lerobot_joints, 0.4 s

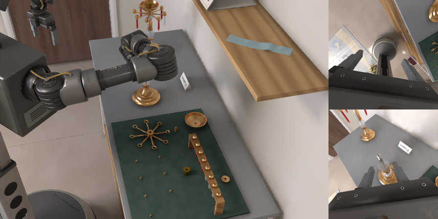R joints 102 45 -108 118 -48 -33 -42, 617 -221 241, 69 21 -70, 29 -96 0, 52. L joints 135 20 -102 130 -64 34 -157, 368 120 364, 0 0 -100, 0 -100 0, 110. Torso joints 763. Base. Camera -570 -1138 1312, 61 41 -68, 57 -82 1
{"right_j1.pos": 102.4, "right_j2.pos": 44.5, "right_j3.pos": -108.2, "right_j4.pos": 117.7, "right_j5.pos": -48.5, "right_j6.pos": -33.3, "right_j7.pos": -42.5, "right_grip.pos": 47, "left_j1.pos": 134.8, "left_j2.pos": 20.2, "left_j3.pos": -102.1, "left_j4.pos": 129.9, "left_j5.pos": -64.5, "left_j6.pos": 34.4, "left_j7.pos": -156.8, "left_grip.pos": 100, "t1.pos": 763.3, "forward.pos": 0.0, "left.pos": 0.0, "turn_left.pos": 0.0}

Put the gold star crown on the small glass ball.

{"right_j1.pos": 109.4, "right_j2.pos": 49.2, "right_j3.pos": -111.6, "right_j4.pos": 126.0, "right_j5.pos": -59.9, "right_j6.pos": -23.6, "right_j7.pos": -31.5, "right_grip.pos": 47, "left_j1.pos": 134.9, "left_j2.pos": 20.2, "left_j3.pos": -102.0, "left_j4.pos": 129.9, "left_j5.pos": -64.5, "left_j6.pos": 34.5, "left_j7.pos": -156.8, "left_grip.pos": 100, "t1.pos": 762.7, "forward.pos": 0.0, "left.pos": 0.0, "turn_left.pos": 0.0}
